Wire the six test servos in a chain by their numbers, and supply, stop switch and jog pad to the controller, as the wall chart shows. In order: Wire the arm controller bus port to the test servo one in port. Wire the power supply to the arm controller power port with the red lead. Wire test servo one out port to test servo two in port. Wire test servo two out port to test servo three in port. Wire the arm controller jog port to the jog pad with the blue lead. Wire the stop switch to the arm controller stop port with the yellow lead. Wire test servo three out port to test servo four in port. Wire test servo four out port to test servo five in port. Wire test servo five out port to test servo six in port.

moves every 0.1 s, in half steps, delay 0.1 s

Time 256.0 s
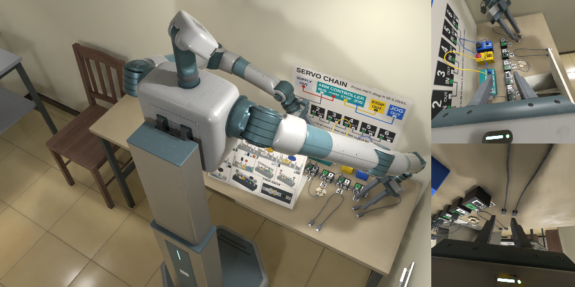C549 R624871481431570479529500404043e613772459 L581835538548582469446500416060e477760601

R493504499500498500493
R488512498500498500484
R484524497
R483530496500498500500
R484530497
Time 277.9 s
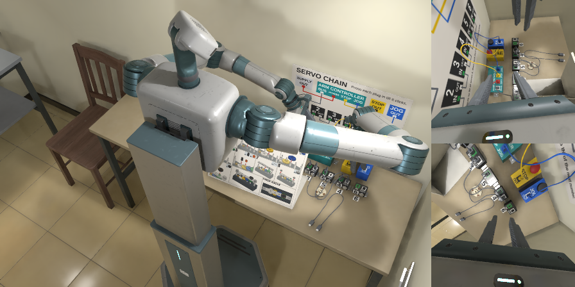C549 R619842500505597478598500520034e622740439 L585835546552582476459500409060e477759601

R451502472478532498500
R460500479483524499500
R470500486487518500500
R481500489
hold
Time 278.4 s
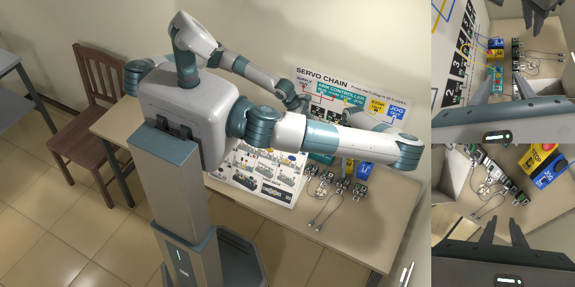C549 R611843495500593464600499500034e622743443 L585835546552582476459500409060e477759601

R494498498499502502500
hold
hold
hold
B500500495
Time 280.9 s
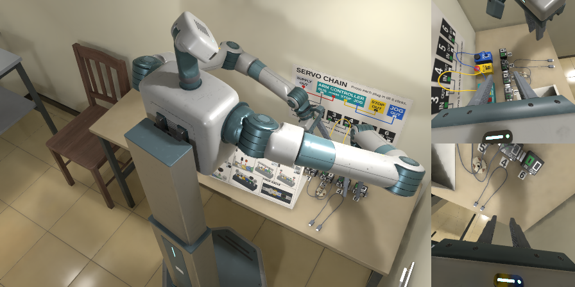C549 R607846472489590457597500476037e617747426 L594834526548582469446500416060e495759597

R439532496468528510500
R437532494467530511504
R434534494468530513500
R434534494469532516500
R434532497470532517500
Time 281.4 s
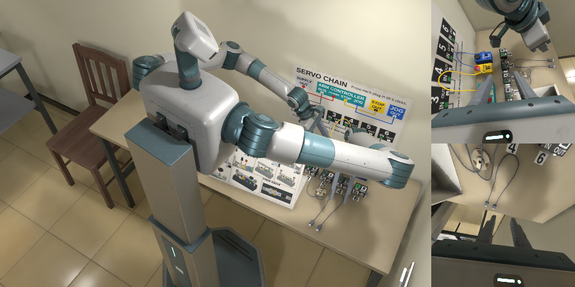C549 R594853471471576442590500456041e615758439 L594834526548582469446500416060e495759597

R436532499470530517500
R437534497473528517500
R441536492477524515500
R448540488483520511500
R454542483489514509500
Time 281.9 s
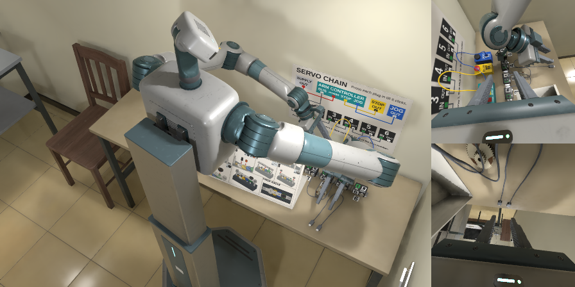C549 R581861470449557436578500437041e610770447 L594834526548582469446500416060e495759597

R464542480493508505500
R471538481e487524510
R480530483
R486520488
R492512494
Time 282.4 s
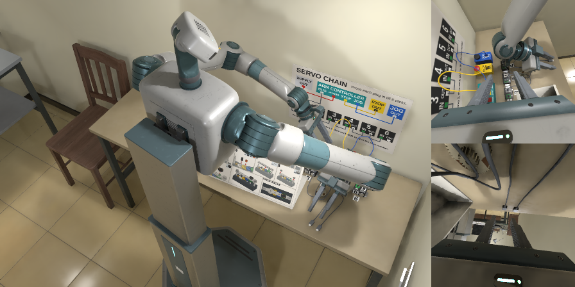C549 R575870466444553436575500434041e607775448 L594834526548582469446500416060e495759597

hold
R497500497
hold
hold
R494504498500502500494
R491512495500502500485
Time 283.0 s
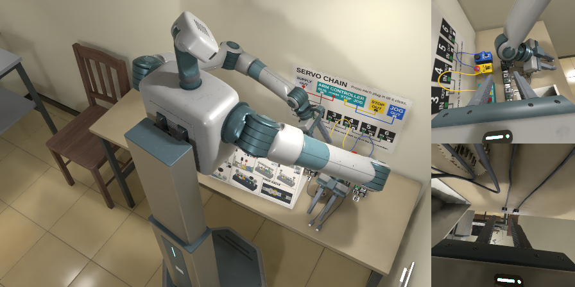C549 R574871466444553437575500434041e607776448 L594834526548582469446500416060e495759597

R489524491
R489530491500502500500
R491530492
R492524494
R494516495
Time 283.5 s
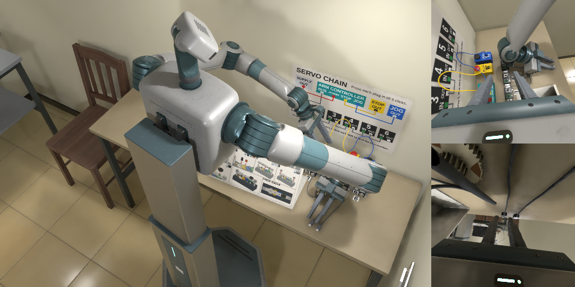C549 R573877464443553437574500432026e605780448 L594834526548582469446500416060e495759597

hold
R497502500
hold
R497500500500500500473
hold
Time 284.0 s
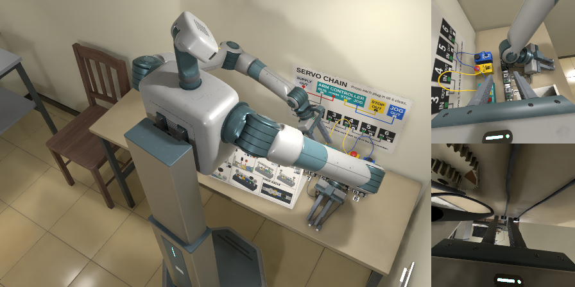C549 R572879464442553437574500432025e604780449 L594834526548582469446500416060e495759597

hold
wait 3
R499492502
R500484503501500498500
R505468507501498498500
R508452509504496498500
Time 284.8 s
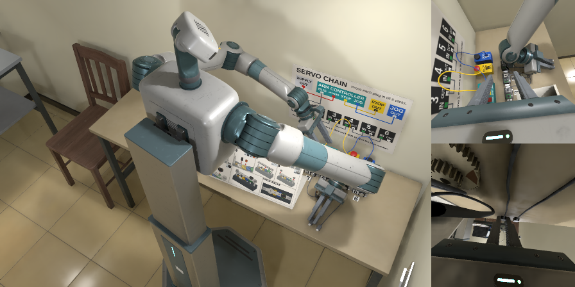C549 R573878464443553437574500432014e605780448 L594834526548582469446500416060e495759597

R514434512505492497500
R517420511508488494500
R522410511513480490500e535432480
R522404508516474487500
R525400508520470485500
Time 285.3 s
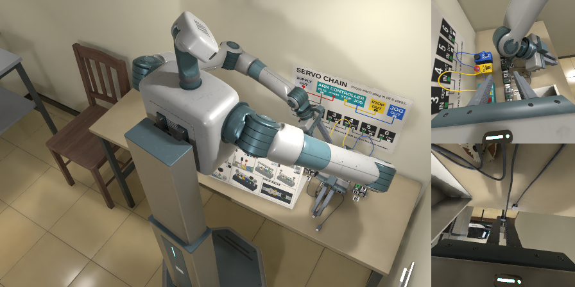C549 R576864466450559437579500438013e610770444 L594834526548582469446500416060e495759597

R524398509523466485500
R525396508526466488500
R524396509526464488500
R524396509526466491500
R522396511526464491500
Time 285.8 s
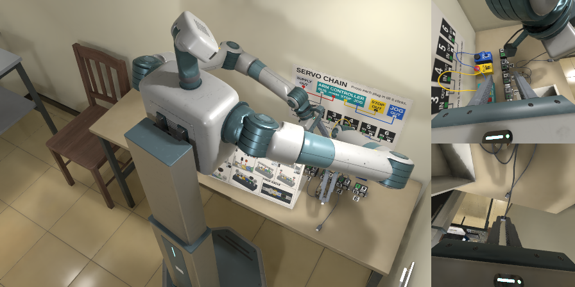C549 R582842468473575439592500460013e616753435 L594834526548582469446500416060e495759597

R522396511526464493500
R523396514526464493500
R523396514528466495500e503438456
R521394515528466498500e501436449
R520394514530464499500e495438446
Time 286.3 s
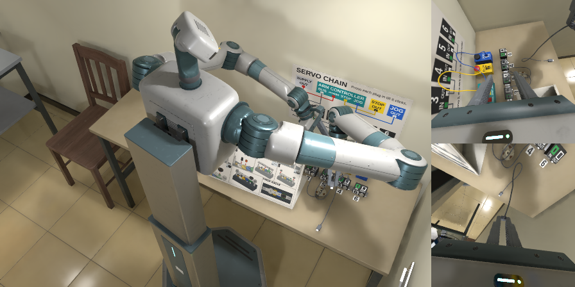C549 R589817471495589455599500489014e618737422 L594834526548582469446500416060e495759597

R517394514528464500500e492442444
R517394514530464502500
R517394514529466503500
R517396517529466506500
R518398523529464506500
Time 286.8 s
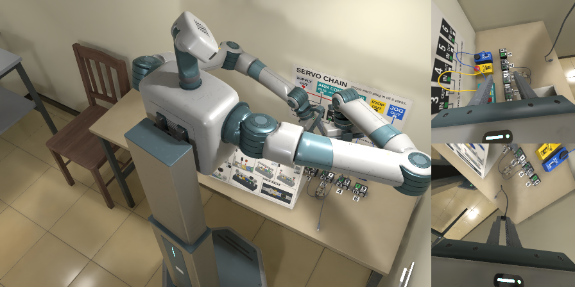C549 R593794475504597476599500516014e615725408 L594834526548582469446500416060e495759597

R520402532528464507500
R524408543528464507500
R528416557528466510500
R530424567527466512500 L497498500
R532428574527466515500
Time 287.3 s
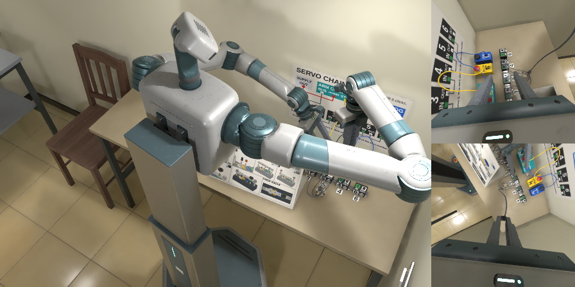C549 R599774484501600498591500542014e612720403 L594834526548582469446500416060e495759597

R533432579527464515500 L497496500500500500504
R533432582526464516500 L493492505
R531432581526466516500e517490545 L487486513500500500510
R531430581524466518500e517484551 L481478526
R531430578523466519500e519488558 L478470536500500500517
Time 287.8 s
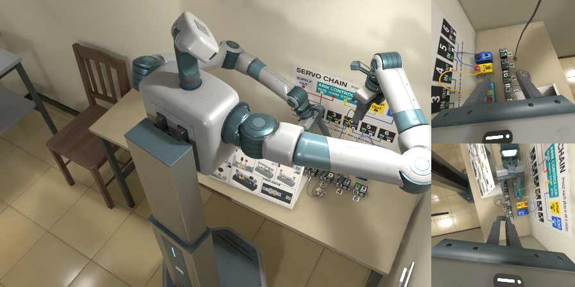C549 R606761499487598514578501563014e615718408 L594833527548582469446500416074e494758598

R528432576520466520500e520492564 L483472536
R528436570519468518500 L497478529500500500512
R524446559516474516500 L514494512
R517458545513480513500 L527506496500500500505
R510472529508486509500 L531514484
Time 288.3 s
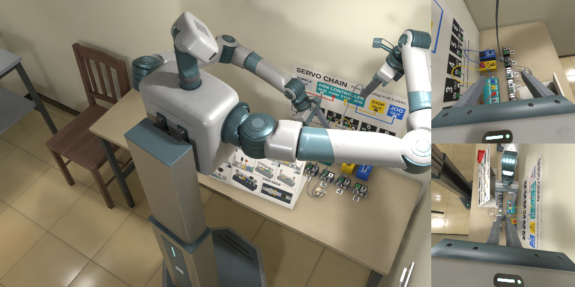C549 R614746516467592523558500581014e619715424 L593829534548582469446500416108e493755601

R503482515 L528516482
R499490507 L517510486
L506504492
R496496502500500500500
hold
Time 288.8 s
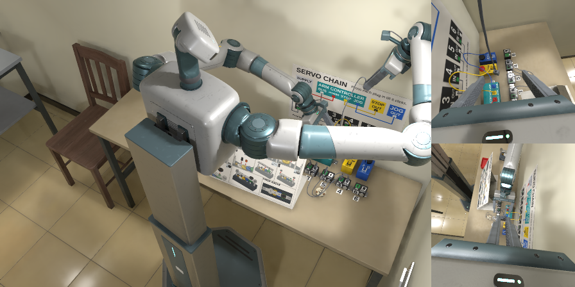C549 R616743519463590524554500584013e620715427 L598832531548582469446499416108e496757597

hold
R496498499
hold
hold
hold
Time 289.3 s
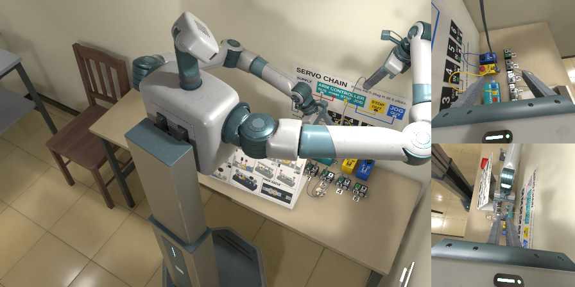C549 R616743519463590524554500584013e620715427 L598832531548582469446499416108e496757597

hold
hold
hold
hold
hold
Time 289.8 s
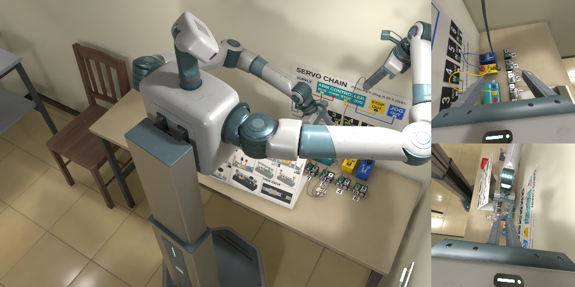C549 R615743519463590524554500584013e620715427 L598832531548582469446500416108e496757597

hold
hold
hold
hold
hold
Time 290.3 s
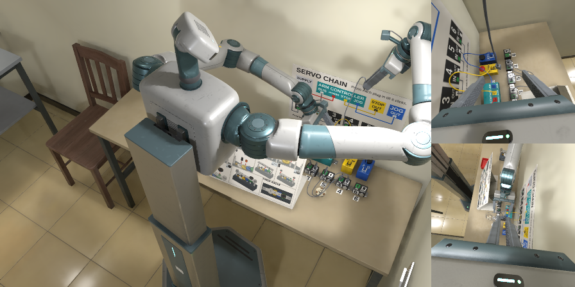C549 R615743519463590524554500584013e620715427 L598832531548582469446500416108e496757597

hold
hold
hold
hold
hold
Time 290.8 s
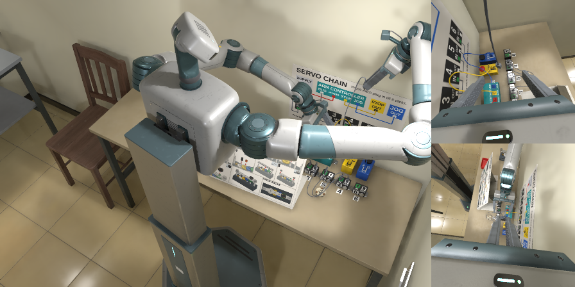C549 R615743519463590524554500584014e620715427 L598832531548582469446500416108e496757597

hold
hold
hold
hold
hold
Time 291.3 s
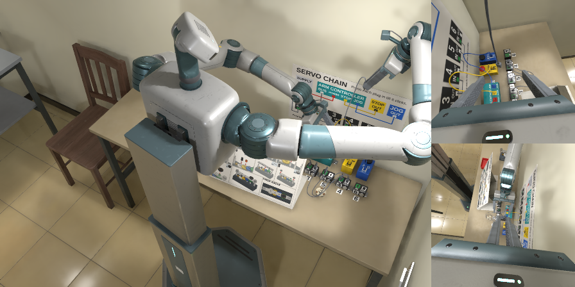C549 R615743519463590524554500584013e620715427 L598832531548582469446500416108e496757597

hold
hold
hold
hold
hold
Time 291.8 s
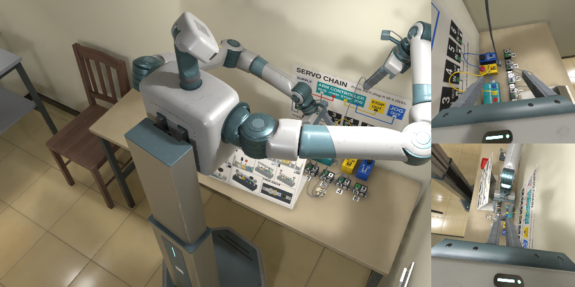C549 R615743519463590524554500584013e620715427 L598832531548582469446500416108e496757597

hold
hold
hold
hold
hold
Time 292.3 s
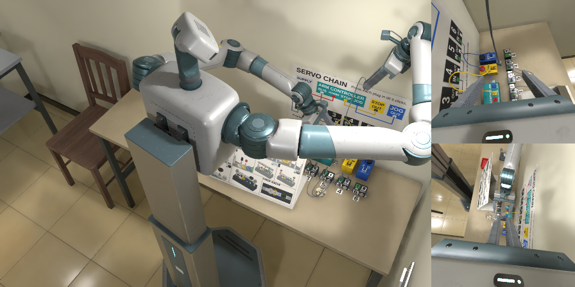C549 R615743519463590524554500584013e620715427 L598832531548582469446500416108e496757597

hold
hold
L500498500501506498491
L506496500500512497468
L514494499498522496500
L521494500497530495475
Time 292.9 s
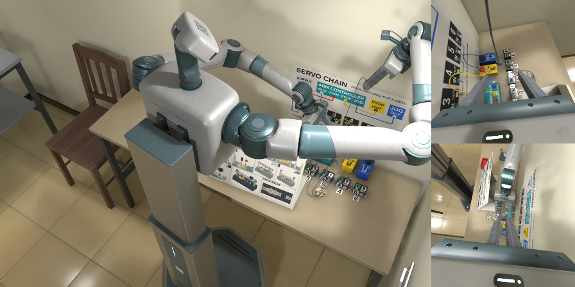C549 R615743519463590524554500584013e620715427 L599832531547582467442500418076e497757597

L529492493497534495500
L533494486497530495482
L533494476498520496500e536504457
L530496470498510499496
L522496474
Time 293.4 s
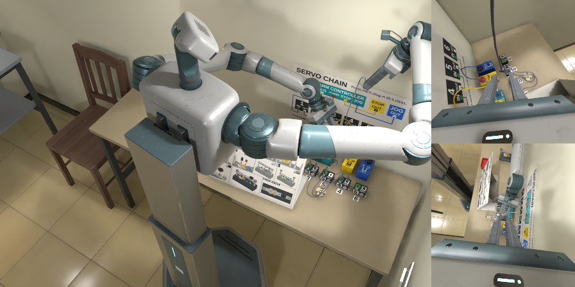C549 R616743519463590524554500584013e620715427 L605831529542579456427500431032e501758592

L513498482
hold
hold
hold
L497496500501500498472
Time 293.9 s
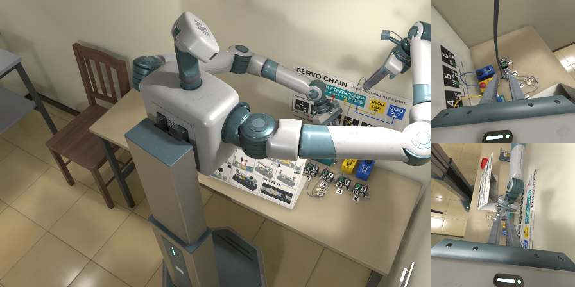C549 R615743519463590524554500584013e620715427 L609831525541579455426500433028e504757588

hold
hold
L496498499
hold
hold
hold
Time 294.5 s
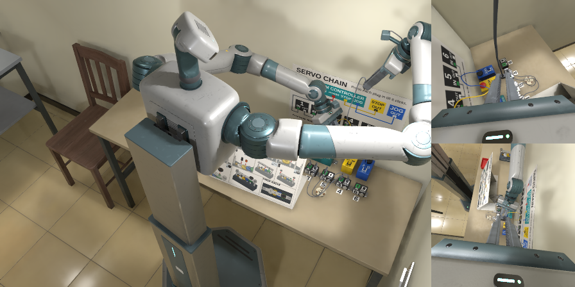C549 R615743519463590524554500584013e620715427 L609831525541579455426501433014e504757588

hold
R495510496
R496524492
R499546486502500501500 L494504498500498500500
R501566480 L490514497500496500500
R503592471503500503500 L487532497502492501500
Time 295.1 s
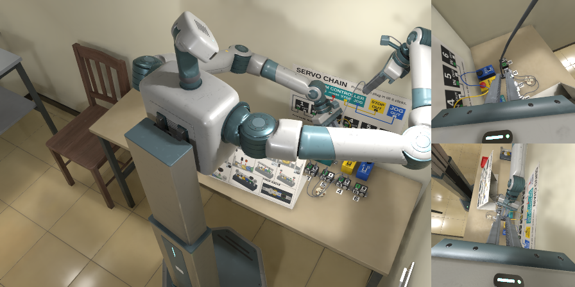C549 R616749518463590524554500584013e620717425 L609832525542579456427501432014e504757588

R504610467 L484548497502488501500
R504622464503498503500 L481568492503482503500
R502628463e486534457 L479582488503480503500
R504630461503500503500e485530456 L479590482505478504500
R504630461 L479590482505480504500
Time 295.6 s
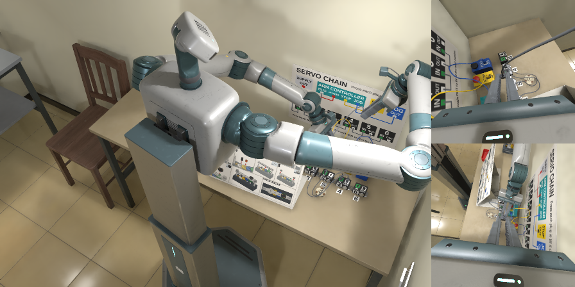C549 R617777510460588525553500585013e616726412 L605848523545581463436500423014e502765585

R504630461503500503500 L481582479503484503500e502542463
R504628461 L483570480502488501500
R505628463502500501500 L487554487
R505628463502500501500 L489542491
R505628463502500501500 L495524496
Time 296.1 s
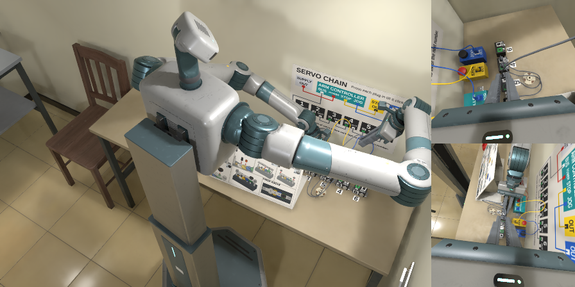C549 R619803502458587527553500585013e614731407 L603862520547582467442500418014e502772580

R504630461502500501500 L496514499
R504630461503500503500
R505628463e498540512
R510624472502500501500e501544524
R514618486502500501500e503552539
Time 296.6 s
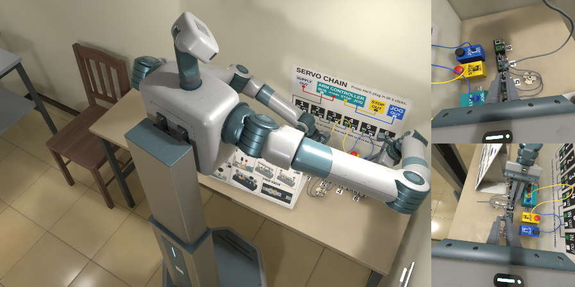C549 R621835494455585528553500585013e612741407 L602865519547582468443500418014e502775578

R520610507e505562556
R526602525503500500500e505568569
R529592537e506566580
R529580543501500498500e502566585
R522564536e501556577
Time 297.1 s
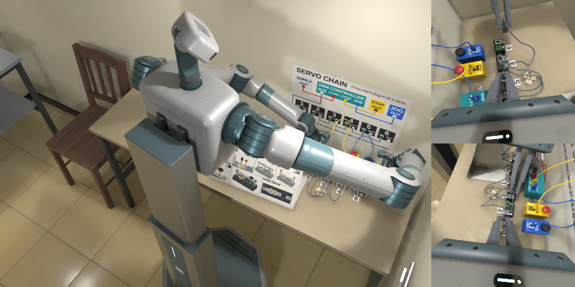C549 R626856498454584529553499585013e613752418 L602865520547582468443500418014e502774578

R514550527
R507532516
R502518507500500500500
R499508502500500500500
R497502500
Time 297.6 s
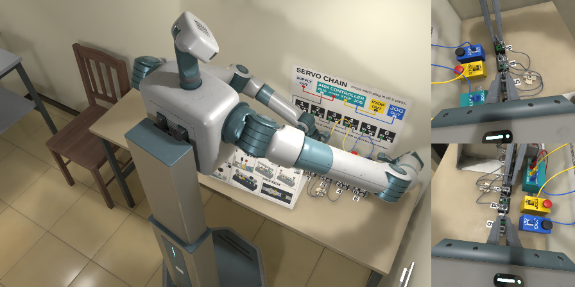C549 R629865502454584529552499585013e613761429 L602865520547582468442501418014e502774578

hold
hold
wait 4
R497500500 L496500499
R497502500 L496504499502500501500
R497508500 L496508499
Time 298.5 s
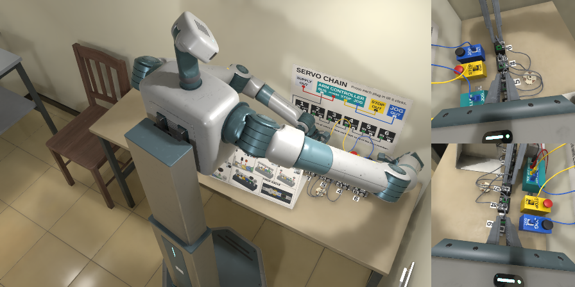C549 R629866502454584529552499585013e612762430 L602865519547582468442501418014e502775578

R498510499503500500500 L496512499504500501500
R498514499 L496514499
R497514500 L496516499
R497518500 L496518499
R497518500 L497520500
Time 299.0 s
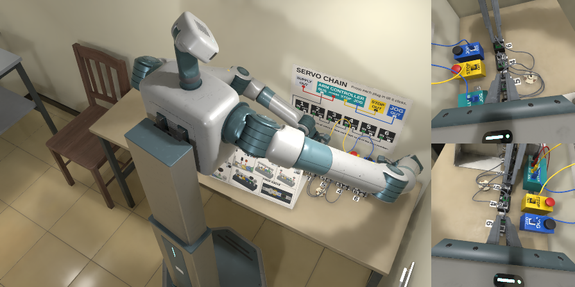C549 R629869503454583531552498585013e612764431 L602868519546583469442502418014e502776575

R497518500 L498520499
R497518500 L498522499
L498518499
R497510500 L498512499
R497502500 L497508500
